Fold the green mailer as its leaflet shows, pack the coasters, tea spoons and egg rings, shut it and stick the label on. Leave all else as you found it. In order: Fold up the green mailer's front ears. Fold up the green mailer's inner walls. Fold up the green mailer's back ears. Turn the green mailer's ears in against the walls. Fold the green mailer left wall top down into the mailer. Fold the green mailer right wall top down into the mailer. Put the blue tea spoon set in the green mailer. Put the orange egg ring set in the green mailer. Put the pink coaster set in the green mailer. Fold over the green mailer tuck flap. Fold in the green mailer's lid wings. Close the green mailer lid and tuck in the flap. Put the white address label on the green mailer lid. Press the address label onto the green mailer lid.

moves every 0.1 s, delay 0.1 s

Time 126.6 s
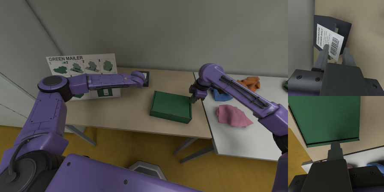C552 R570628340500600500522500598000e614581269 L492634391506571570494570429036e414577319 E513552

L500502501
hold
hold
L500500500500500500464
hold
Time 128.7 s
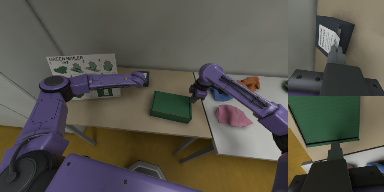C552 R570628341500600500522500598000e614581270 L492633393507569572494572431003e414577320 E513552

L500500499
L500495499
L500490499e500499500
R499499499 L500486499e499496500
L501480500e500494500
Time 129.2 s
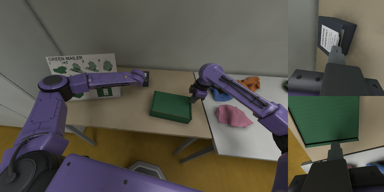C552 R570628340500600500522500598000e614581269 L492631393507570571494571430000e414576319 E513552

L501473508501500500500
L503472512503501500500
L510472505505502499500
L519475492507503499500
L528483473508503499500e506497502
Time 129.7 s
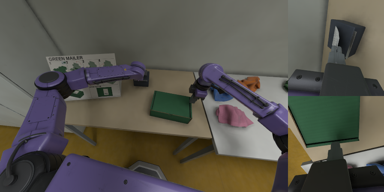C552 R570628340500600500522500598000e614581269 L495619396508568573493574433000e415572319 E513552

L535494460508503499500e511503504
L538501453508503498500e515506505
L538503452507502498500e520504506
L538503452507502499500e526505507
L538502452507503499500e529506507
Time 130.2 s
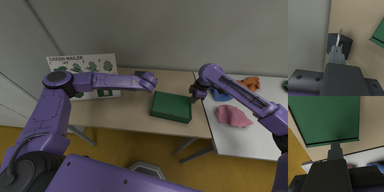C552 R570628340500600500522500598000e614581269 L511617377513558581492582443000e420572321 E513552

L538503451508503499500e533506507
L538503451507503499500e537508505
L538503451507503499500e542511503
L538503451507503499500e544511501
L538503451508503499500e547513498
